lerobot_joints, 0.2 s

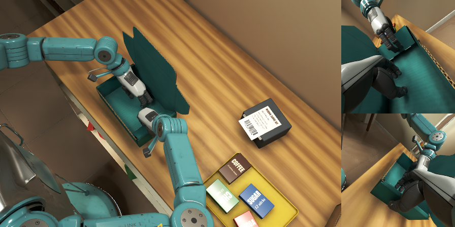R joints 76 42 -94 97 93 -39 -33, 462 -96 827, 0 4 -100, 18 98 4, 40, tips 15 19 124, 21 74 125, 4 75 125. L joints 59 20 -65 74 76 -58 -41, 515 26 797, 0 -1 -100, -17 99 -1, 37, tips 15 -22 123, 21 -74 125, 4 -74 125. Torso joints 294. Base. Camera 217 -461 1858, 29 31 -90, 71 -71 -2
{"right_j1.pos": 76.3, "right_j2.pos": 41.8, "right_j3.pos": -93.7, "right_j4.pos": 97.0, "right_j5.pos": 92.6, "right_j6.pos": -39.2, "right_j7.pos": -33.3, "right_grip.pos": 42, "right_thumb_x.pos": 14.7, "right_thumb_y.pos": 19.4, "right_thumb_z.pos": 124.3, "right_index_x.pos": 21.1, "right_index_y.pos": 74.4, "right_index_z.pos": 125.4, "right_middle_x.pos": 3.7, "right_middle_y.pos": 75.3, "right_middle_z.pos": 124.9, "left_j1.pos": 58.9, "left_j2.pos": 19.8, "left_j3.pos": -64.9, "left_j4.pos": 73.7, "left_j5.pos": 76.2, "left_j6.pos": -57.7, "left_j7.pos": -41.1, "left_grip.pos": 39, "left_thumb_x.pos": 14.6, "left_thumb_y.pos": -22.0, "left_thumb_z.pos": 123.5, "left_index_x.pos": 21.2, "left_index_y.pos": -73.9, "left_index_z.pos": 125.2, "left_middle_x.pos": 4.1, "left_middle_y.pos": -74.4, "left_middle_z.pos": 125.0, "t1.pos": 293.5, "forward.pos": 0.0, "left.pos": 0.0, "turn_left.pos": 0.0}

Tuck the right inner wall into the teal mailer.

{"right_j1.pos": 76.1, "right_j2.pos": 41.7, "right_j3.pos": -93.6, "right_j4.pos": 96.6, "right_j5.pos": 92.9, "right_j6.pos": -39.3, "right_j7.pos": -33.8, "right_grip.pos": 41, "right_thumb_x.pos": 14.7, "right_thumb_y.pos": 21.2, "right_thumb_z.pos": 124.3, "right_index_x.pos": 21.1, "right_index_y.pos": 74.1, "right_index_z.pos": 125.4, "right_middle_x.pos": 3.6, "right_middle_y.pos": 74.6, "right_middle_z.pos": 124.6, "left_j1.pos": 58.1, "left_j2.pos": 19.6, "left_j3.pos": -65.2, "left_j4.pos": 72.6, "left_j5.pos": 76.2, "left_j6.pos": -57.1, "left_j7.pos": -42.2, "left_grip.pos": 33, "left_thumb_x.pos": 14.2, "left_thumb_y.pos": -26.9, "left_thumb_z.pos": 123.1, "left_index_x.pos": 21.3, "left_index_y.pos": -72.0, "left_index_z.pos": 125.4, "left_middle_x.pos": 4.1, "left_middle_y.pos": -74.8, "left_middle_z.pos": 125.2, "t1.pos": 292.9, "forward.pos": 0.0, "left.pos": 0.0, "turn_left.pos": 0.0}
